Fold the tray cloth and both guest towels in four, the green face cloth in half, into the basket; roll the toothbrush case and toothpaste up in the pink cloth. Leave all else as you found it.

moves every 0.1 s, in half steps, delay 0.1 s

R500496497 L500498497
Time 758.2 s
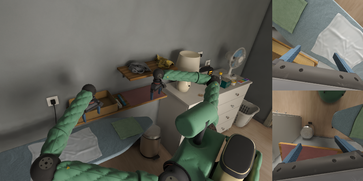C532 R553710564500600500437500422110e677676576 L435705482500600500437500422110e418668358

B500502499
B502508497
B503516493
B505525489
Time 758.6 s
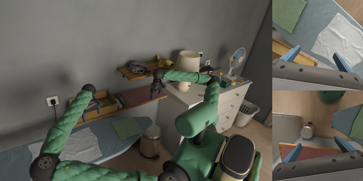C532 R553710563500600500437500423110e676676575 L434704482500600499437499422110e417668358

R498496493 L498498493 B506533486
B508540483
B509545481
B511553478
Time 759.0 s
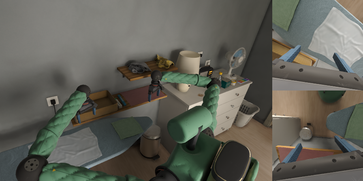C532 R548710554500600500433500425110e672676563 L425705479500600500434500425110e405668356

B512558476
B512561475
B513565473
B514567471
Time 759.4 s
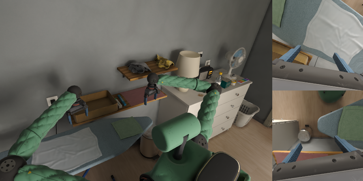C532 R539710541500600500428500431110e665676541 L412705476500600500428500430110e383668354

B514568471
B515571470
B515568471
B514566472
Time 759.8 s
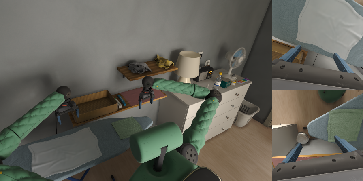C532 R529710527500600500422500437110e654676516 L396705473500600500422500437110e356668355

B513565473
B512560475
B512557476
B510552478
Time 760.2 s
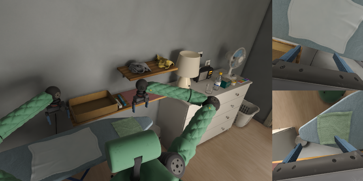C532 R518710515500600500417500444110e642676493 L381705472500600500417500444110e332668358

B509544482
B508537485
B506531487
B504523489
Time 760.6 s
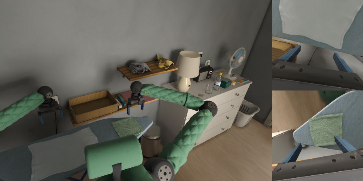C532 R509710507500600500414500449110e630676476 L369705472500600500414500449110e311668361

B503514494
hold
hold
hold
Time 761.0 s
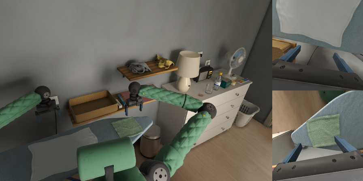C532 R507710505500600500414500450110e628676473 L367705472500600500414500449110e308668362

hold
hold
hold
R492498494500504500500 L498500493500504500500
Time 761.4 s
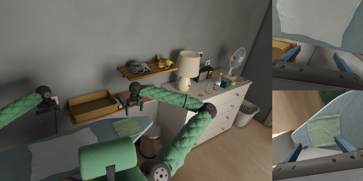C532 R507710506500600500414500450110e627676473 L368705472500600500414500449110e308668362

R489502491500508500496 L497502490500508500496
R480504487500512500500 L497506485500514500500
R471506482500518500492 L495510478500518500492
R462508480500524500500 L491512473500522500500
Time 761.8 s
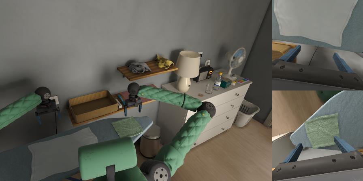C532 R503712504500600499409500458102e625674475 L367706469500600499409499458110e307670360

R457510476500528500496 L490514471501526498488
R456510475502528501500e463470521 L491516470501528498500
R457510476502528501496 L491516470500528500496
R457510476500528500500 L494514469500528500500
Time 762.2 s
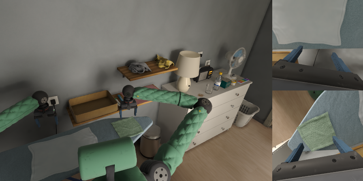C532 R495715500500600500403500475094e620670478 L365710464500600500403500474094e305673355

R456512475500528500496 L494516469500530500496
R456512475500528500500 L490516471500528500500e491514480
R456512475500528500496 L491516470500528500496
R457510476500528500500e453470521 L491514470500528500500
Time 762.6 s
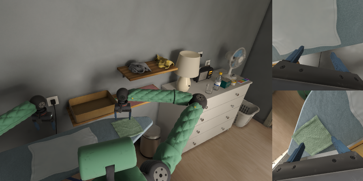C532 R486718495500600500400500496086e612665482 L364714458500600500400500496086e302676350

R456510475500528500496e453470521 L492516468500528500496
R456510475502528501500e450472521 L491514470500528500500
R457512474502528501496 L491514470500528500496
R457512474500528500500 L492516471500528500500
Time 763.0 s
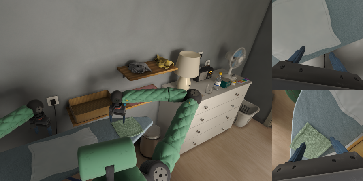C532 R475721489500600500402500521078e601657487 L362718451500600500402500521078e300680343

R457510476500528500496 L492516471500528500496
R456512478500528500500e444476519 L492516471500528500500
R457512476499526502496e445476515 L490518471500528500496
R453510475500528500500 L486518469500528500500
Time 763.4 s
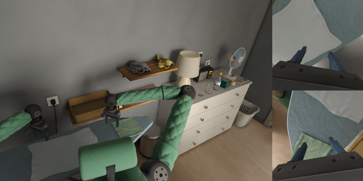C532 R467724486500600500408500538070e593653489 L361721447499600500408499538070e299683338

R452510474500528500496 L486518466501528498496
R451508471500528500500 L485518465500528497500
R504494501501494498500e509510502 L495500496500500500500
R524488512
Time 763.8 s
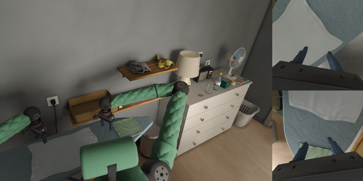C532 R459727481501600500416501555066e581648492 L360723444499600500412499548066e298685334

hold
hold
hold
L498498496
Le504484514
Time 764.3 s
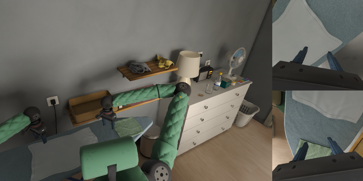C532 R462726483501600500412500548066e584649491 L360723444499600500412499548066e298685334

Le505476509
Le505476509
hold
hold
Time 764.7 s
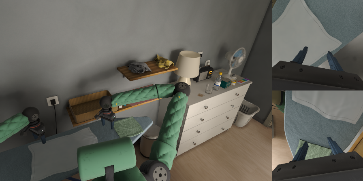C532 R461726483501600500412501548066e586650491 L359723443499600500412499547066e298680334

hold
L501498498
hold
R498498496
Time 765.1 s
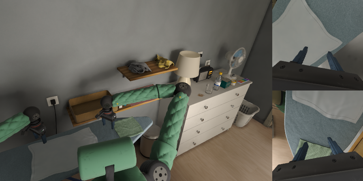C532 R462726483501600500412501548066e586650491 L360723444499600500412499547066e298680334

R497498495 B500498500
R497498495 B500496500
R497500495 B500495500
R492500494 B500494500
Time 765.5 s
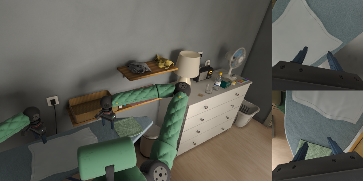C532 R462725483501600500412501548066e586649492 L360723444499600500412499547066e299680335

R489498491 B500493500
R486498489 B500492500
R484498488 B500490500
R483498489 B500489500
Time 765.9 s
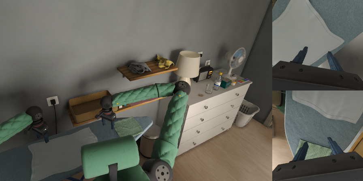C532 R462726483501600500412501548066e585648494 L363723446499600500412499547066e302680336

R482498488 L504496498 B500488500
R481498485 B500487500
R480498484e464490507 B500486500
R477498484e462488506 B500485500
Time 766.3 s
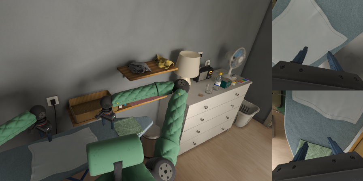C532 R462726483501600500412501548066e584647498 L367723448499600500412499547066e306680339

R475498483e463492509 B500485500
R475498483e460494509 B500484500
R474498484 B500484500
R472498483 B500484500
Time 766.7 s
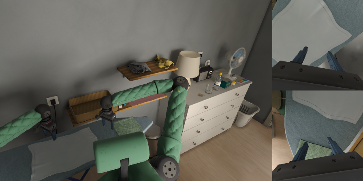C532 R462726483501600500412501548066e583643503 L374723452499600500412499547066e313680343

R472498480 B500483500
R472498480 B500483500
R475498483 B500483500
R475498483e461492504 B500483500
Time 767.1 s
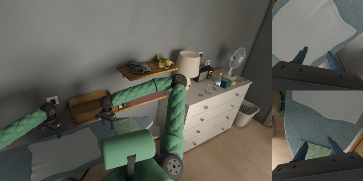C532 R461726483501600500412501548066e581641508 L380723456499600500412499547066e320680347

R474498482 B500483500
R475498483 B500484500
R475498483 B500484500
R475496483 B500485500
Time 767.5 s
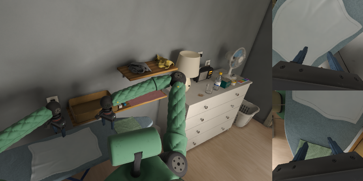C532 R462726483501600500412501548066e580639511 L386723459499600500412499547066e326680350

R478498485 B500486500
R478498485 B500486499
R481498485e468496502 B500487500
R483498486 B500488500
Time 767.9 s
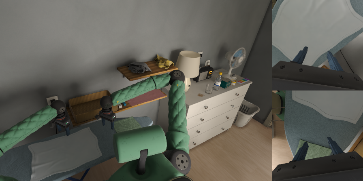C532 R461726483501600500412501548066e579638514 L391723462499600500412499547066e330680353

R483496486 B500488500
R486498489 B500490500
R489498491 B500491500
R489498491 B500492500
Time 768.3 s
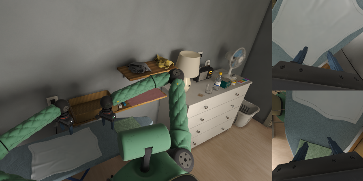C532 R462726483501600500412501548066e578636516 L395723465499600500412499547066e334680355

R491496493 B500493500
R494496495 L503496500 B500495500
R497498495 B500496500
R498498496
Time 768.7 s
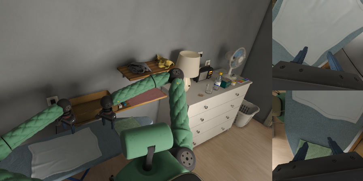C532 R462726483501600500412501548066e578636517 L398723466499600500412499547066e337680357

hold
hold
R498500496500502500484 L495498491500504500484
R494502495500506500500 L485502483500506500500
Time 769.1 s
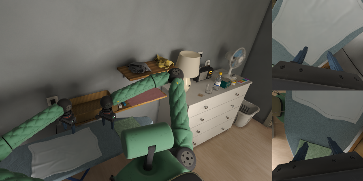C532 R462726483501600500412501548066e578636517 L398723466499600500412499547066e337680357

R485504490500512500500 L471506472500512500500
R476504486500518500500 L458508459500518500500
R471508482502522501500 L447512448500522500500
R467510481502524501500 L441514443500524500500e495524429
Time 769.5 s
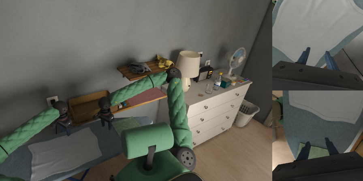C532 R458727481501600500417501555050e572635517 L392724461499600500417499555050e336684348

R467510481499526502500 L438512440500524500500e499520428
R467510481499526502500 L438512440499524502500
R467510481500526500500e443494491 L438514440499526502500
R464510481502524501500e442492487 L436514442500526500500
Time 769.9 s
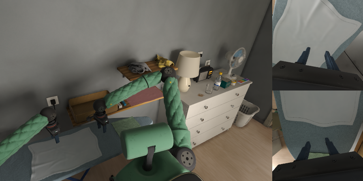C532 R450730477501600500429501570050e563633515 L378728448500600500428499569050e335689331

R465510480500524503500e445496489 L435514440500526500500
R465510480499526502500 L438514440500526500500
R468512482500524500500 L444516445500524500500
R474516484500520500500 L452518454499520502500
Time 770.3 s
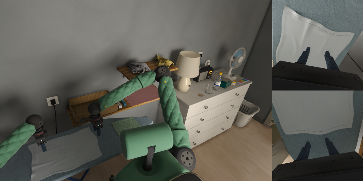C532 R442732473500600500443500582050e553630512 L363732435500600501443500582050e337694313

R483520489500514503500 L465520467499514502500
R489524494500508503500 L481524479500508500500
R497528498500504500500 L493530489500504500500
R500530497e472516503 L498530496
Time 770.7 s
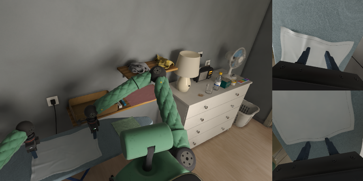C532 R437738470500600500453500588050e545632511 L355738427501600500453500588050e339698303

R501528498 L501528498
R503524500 L502524497
R503518500 L504516498
R503510500 L503508500
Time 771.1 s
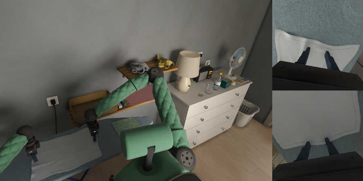C532 R436744470500600500453500588050e543633511 L354744427500600500453500588050e339700302

hold
hold
R502498497
hold
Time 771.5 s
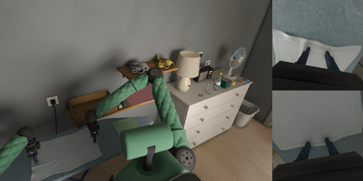C532 R436745470500600500453500588050e542634512 L354746427500600500453500588050e339700302

hold
hold
R504496501 L504496501
R506494499 L506494499
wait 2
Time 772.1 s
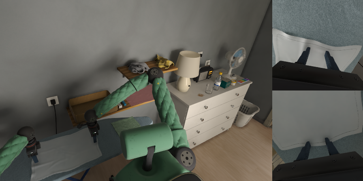C532 R437745470500600500453500588050e542634512 L355745427500600500453500588050e339700302

L503496500
hold
R503498500
R503500500 L503498500
R503502500 L503500500
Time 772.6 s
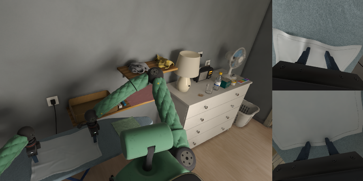C532 R437745470500600500453500588050e542634512 L355745427500600500453500588050e339700302

R503504500 L503502500
R503504500 L503502500
R503502500 L501502498
R503502500 L501502498
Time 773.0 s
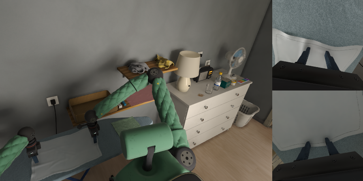C532 R437747470500600500453500588050e542634512 L355746427500600500453500588050e339700302

R504502498 L503502500
R504502498 L503502500
R501502498 L503502500
R501504498 L504502498
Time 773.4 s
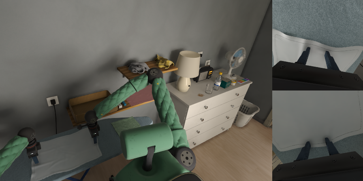C532 R437748470500600500453500588050e541635512 L355748427500600500453500588050e339700302

R503504500 L504500498
R503502500 L503500500
R503502500 L503502500
R503502500500500500492 L503502500500500500494
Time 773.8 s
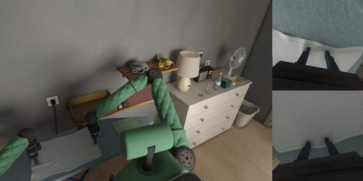C532 R437749470500600500453500588050e541635512 L355749427500600500453500588050e339701302

R503504500 L503502500
L503502500500502500492
R503502500 L503502500500500500490
R503502500500500500494 L500502500500500500494
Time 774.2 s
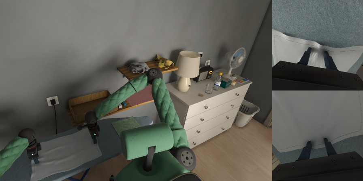C532 R437749470500600500453500588042e541635513 L355749427500600500454500589035e339701302

L500502500500500500503
hold
hold
R503502500500500500494 L503502500499500502493
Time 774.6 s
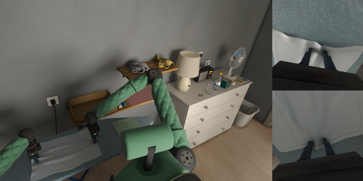C532 R437749470500600500453500588037e541636513 L355749427500600500454500589037e339701302

hold
L503500500500500500500
hold
R503502500500500500493 L501502498500500500494
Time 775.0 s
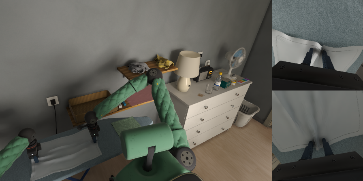C532 R437749470500600500453500588031e541635512 L355749427500600500454500589031e339701302

hold
hold
L503500500
R503502500500500500494 L503500500500500500493
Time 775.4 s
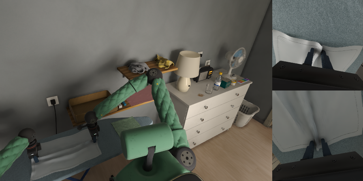C532 R437749470500600500453500588024e541636513 L355749427500600500454500589025e339701302

hold
L502502497
hold
R503502500500500500494 L501502498500500500494
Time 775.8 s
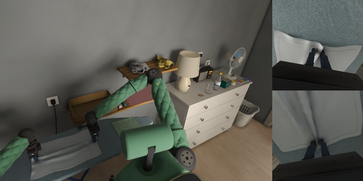C532 R437749470500600500453500588019e541636512 L355749427500600500454500589018e339701302

L501500498
hold
L503502500
R503504500502502501493 L503502500499500502494
R503502500502500501493 L503502500500500500494
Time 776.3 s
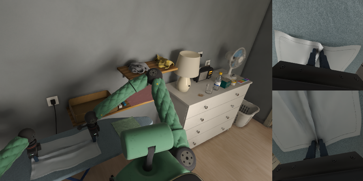C532 R437749470500600500454500589003e541635512 L355749427500600500454500589006e339701302

R503502500500500500495 L501500498500500500500
hold
L503502500
hold
hold
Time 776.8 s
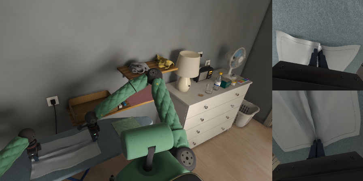C532 R437749470500600500454500589002e541635512 L355749427500600500454500589006e339701302

hold
hold
R503504500 L503500500
hold
R503502500 L501502498500500500490
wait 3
L503500500
